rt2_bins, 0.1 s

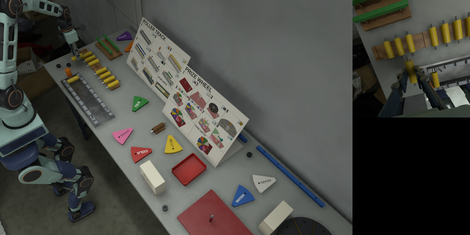R 441 285 109, 1 1 -100, 0 -100 -1, 23. Base. Camera 98 -1052 1223, 38 46 -80, 78 -62 1

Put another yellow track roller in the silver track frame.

0 116 112 131 128 128 128 230 128 128 128
